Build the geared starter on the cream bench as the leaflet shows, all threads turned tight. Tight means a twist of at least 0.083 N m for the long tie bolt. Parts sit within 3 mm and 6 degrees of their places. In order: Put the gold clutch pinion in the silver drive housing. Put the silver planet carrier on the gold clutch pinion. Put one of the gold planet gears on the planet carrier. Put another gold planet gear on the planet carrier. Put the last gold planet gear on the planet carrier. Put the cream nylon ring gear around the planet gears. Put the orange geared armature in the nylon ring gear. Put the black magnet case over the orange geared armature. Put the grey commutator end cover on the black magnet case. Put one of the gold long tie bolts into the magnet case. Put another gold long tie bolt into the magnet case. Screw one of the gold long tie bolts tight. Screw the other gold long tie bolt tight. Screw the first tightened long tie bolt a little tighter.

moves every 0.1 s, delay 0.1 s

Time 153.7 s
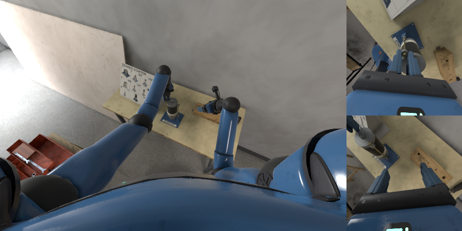C559 R546660360474580554588498547080e552652259 L486674384500600500591500541017e463619307

L499499500500477500500
L500500500500457500500
L500500500500449500500
L500500499500447500500
L500499499500446500500
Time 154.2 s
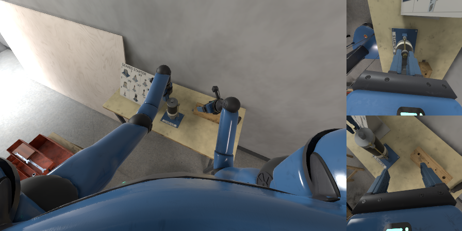C559 R546660360474580554588498547080e552652259 L486674384500600500529500596017e463620307

L500499500500447500500
L500500500500447500500
L500500500500446500500
L500500500500446500500
L500499500500447500500
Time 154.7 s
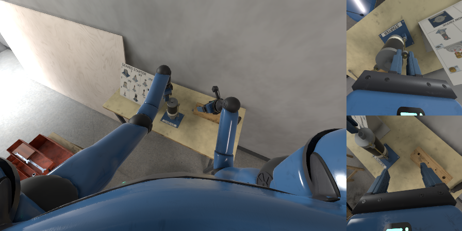C559 R546660360474580554588498547080e552652259 L486673384500600500440500580017e463620307

L500500499500447500500
L500500499500447499500
L500500500500447499500
L500499500500446500500
L500499500500446500500
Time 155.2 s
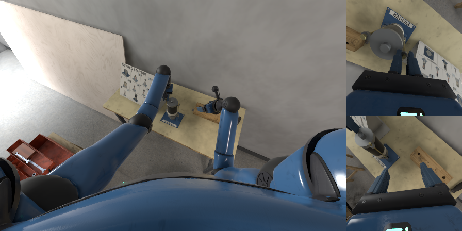C559 R546660360474580554588498547080e552652259 L486673384500600500402500480017e463620307

L500500500500447500500
L500500500500447500500
L500499500500447500500
L500499499500447499500
L500500499500446499500
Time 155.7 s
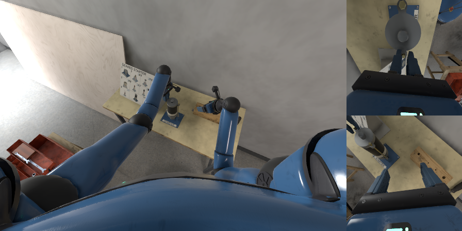C559 R546660360474580554588498547080e552652259 L486673384500600500456500410017e463620307

L500500500500446500500
L500500500500447500483
L500500500500447500500
L500500500500454500500
L500500498499493500500
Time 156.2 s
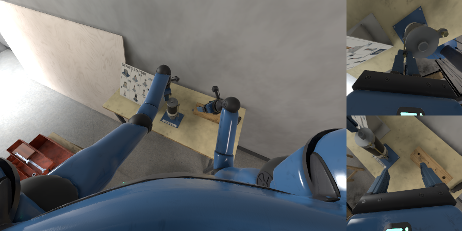C559 R546660360474580554588498547080e552652259 L486673384500600500551500414010e463619307

L500500498500533500500
L500500498500551500500
L500499498499555500500
L500499498499555500500
L500499497500556500500
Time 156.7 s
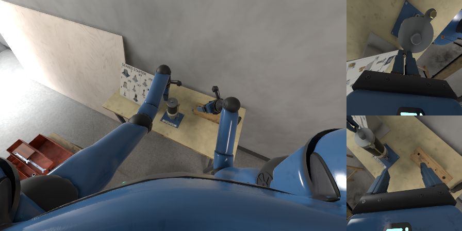C559 R546660360474580554588498547080e552652259 L486673384500600500459501409010e463619307

L500499497500556500500
L500499497499555500500
L500499497499555500500
L500499497500556501500
L500499497500555501500
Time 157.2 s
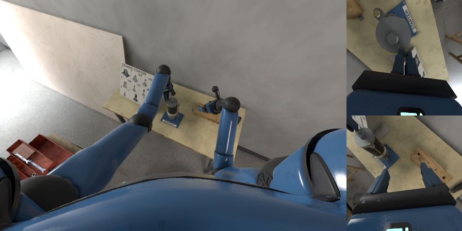C559 R546660360474580554588498547080e552652259 L486673384500600501402500480010e463619307

L500499496499555500500
L500499496499556500500
L499499496499556501500
L499499497500555501500
L499499497500555500500
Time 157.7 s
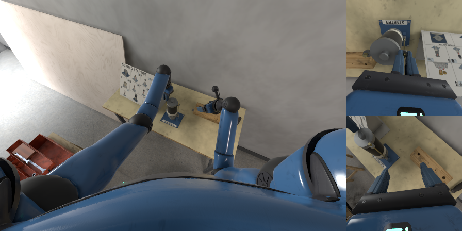C559 R546660360474580554588498547080e552652259 L486674384500600501441500581010e463619307

L499499497499555500500
L499499497499555501500
L499499497500556501500
L499499497500556500500
L499499497500555500500
